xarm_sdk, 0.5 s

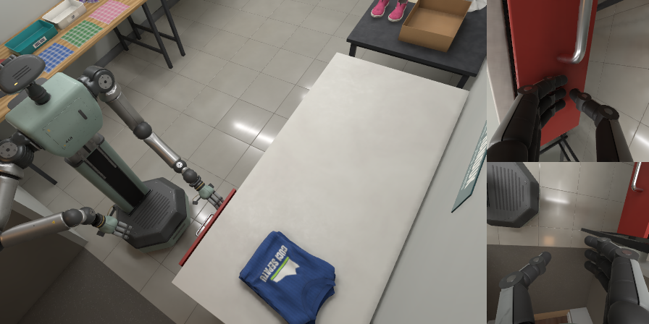R 406 -221 875, 18 18 -97, 96 19 22, 53, tips 0 -36 145, 23 34 147, 0 35 146, -23 34 146. L 673 170 706, 82 -11 -56, -57 -1 -82, 4, tips 0 12 145, 23 -10 147, 0 -10 147, -23 -10 147. Base. Camera 1354 -214 2266, -40 37 -84, 82 56 -14
right.set_servo_cartesian([406.3, -221.0, 875.4, 167.5, -7.8, 102.9])
right.set_gripper_position(358)
right.move_thumb(0.0, -36.2, 144.9)
right.move_index(23.0, 34.4, 146.7)
right.move_middle(0.0, 34.5, 146.4)
right.move_ring(-23.0, 34.3, 146.4)
left.set_servo_cartesian([672.5, 169.7, 706.1, -124.2, -4.1, -95.0])
left.set_gripper_position(29)
left.move_thumb(0.0, 11.7, 144.9)
left.move_index(23.0, -9.8, 146.8)
left.move_middle(0.0, -10.3, 146.6)
left.move_ring(-23.0, -9.9, 146.7)
base.move(0.0, 0.0, 0.0)

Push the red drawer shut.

right.set_servo_cartesian([406.7, -220.8, 875.3, 167.5, -7.8, 102.9])
right.set_gripper_position(357)
right.move_thumb(0.0, -35.9, 144.9)
right.move_index(23.0, 34.1, 146.7)
right.move_middle(0.0, 35.5, 146.3)
right.move_ring(-23.0, 34.4, 146.4)
left.set_servo_cartesian([690.5, 170.0, 708.1, -123.9, -4.0, -95.3])
left.set_gripper_position(30)
left.move_thumb(0.0, 11.7, 145.3)
left.move_index(23.0, -10.1, 147.1)
left.move_middle(0.0, -10.2, 146.7)
left.move_ring(-23.0, -25.0, 151.1)
base.move(0.1, 0.0, 0.0)
